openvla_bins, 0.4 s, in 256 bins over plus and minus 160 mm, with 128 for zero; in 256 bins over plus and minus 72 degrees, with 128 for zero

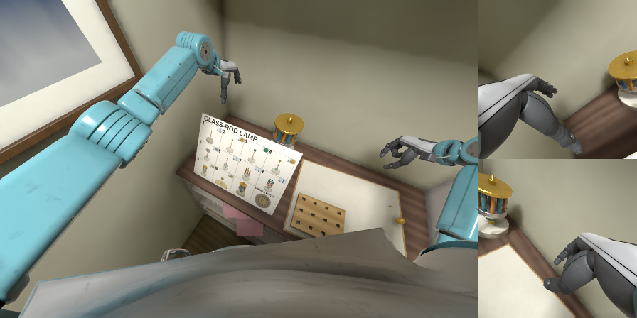R 503 3 546, -15 53 84, 20 -81 55, 20, tips 15 22 124, 15 71 126, 6 43 74. L -29 -259 602, 10 47 88, -47 80 -38, 96, tips 15 12 123, 21 -106 124, 4 -106 125. Base. Camera 701, 0 -57 -82

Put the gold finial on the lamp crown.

174 185 134 127 135 133 53 128 128 128 128 128 128 128 128 128 128 128 128 128 128 128 255 128 128 128 128 128 128 128 128 128 128 128 128
